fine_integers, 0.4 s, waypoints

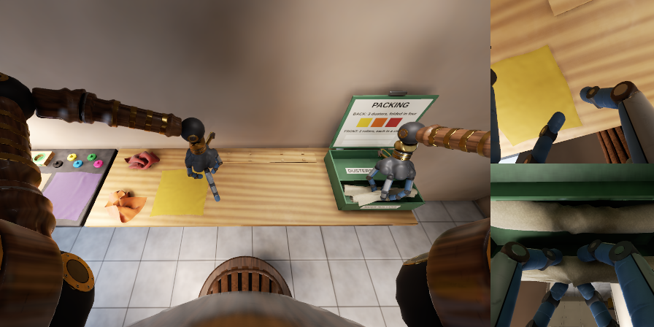R 465 -620 98, -45 0 -89, -63 -71 32, 43, tips 0 -33 178, 31 -8 177, -5 29 177, -29 7 177. L 550 174 129, 0 0 -100, 42 -91 0, 39, tips 0 30 179, 143 0 160, 0 -30 178, -145 0 159. Base. Head 0 56. Camera 108 -3 871, 56 0 -83, 0 -100 0
46480,-61957,9829,26755,-11126,-6387,4280,0,-3346,17770,3141,-795,17722,-512,2893,17653,-2935,682,17653,55030,17351,12932,-30663,-6813,-72,3944,0,2953,17910,14322,-3,16008,-13,-2952,17849,-14485,-27,15869,0,0,0,-11,9781

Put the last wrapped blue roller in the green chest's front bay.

46772,-61761,9943,26756,-11122,-6401,2819,0,-1683,16979,763,32,16529,-5,753,16613,-859,12,16578,55018,17363,12938,-30679,-6819,-68,3967,0,2950,17914,14719,-3,15614,-13,-2962,17845,-14701,-27,15739,6,-1,1,-7,9779
